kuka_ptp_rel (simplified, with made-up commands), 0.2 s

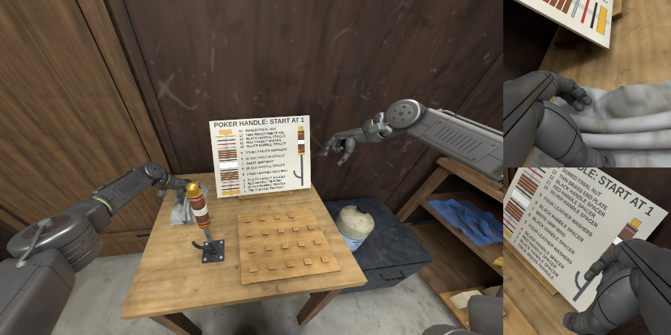R joints 113 78 -105 92 114 -61 2, 523 -372 246, -9 33 -94, 97 26 -1, 28, tips 13 11 105, 12 68 105, 5 36 62, -8 34 55, -18 33 50. L joints 74 21 -88 37 119 -57 -57, 657 138 14, -9 -5 -99, -48 88 0, 61, tips 13 -3 104, 20 -76 105, 6 -76 105, -8 -34 55, -18 -33 50. Torso joints 661. Base. Camera 138 -19 563, 76 -16 -62, -21 -98 0

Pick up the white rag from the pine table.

R: PTP_REL {A1 -0.02, A2 -0.07, A3 -0.01, A4 -0.07, A5 0.02, A6 0.01, A7 -0.01}
R: GRIP(28.3)
L: PTP_REL {A1 -0.08, A2 -0.10, A3 0.12, A4 -0.36, A5 0.04, A6 -0.14, A7 -0.27}
L: SET_middle({middle_x -1.0, middle_y 0.0, middle_z -0.1})
